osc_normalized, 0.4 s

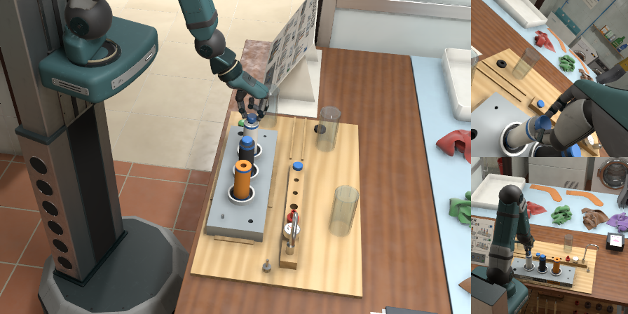R 467 107 181, -1 0 -100, 98 22 -1, 12, tips 15 28 124, 15 65 125, 7 44 63. Base. Camera 923 -1009 1096, -31 68 -66, 90 43 3

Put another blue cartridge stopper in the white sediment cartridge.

[-0.001, -0.002, -0.056, 0.000, 0.000, 0.000, 1.00, 0.000, 0.000, 0.000, 0.000, 0.000, 0.000, 0.000, 0.000, 0.000, 0.000, 0.000, 0.000]
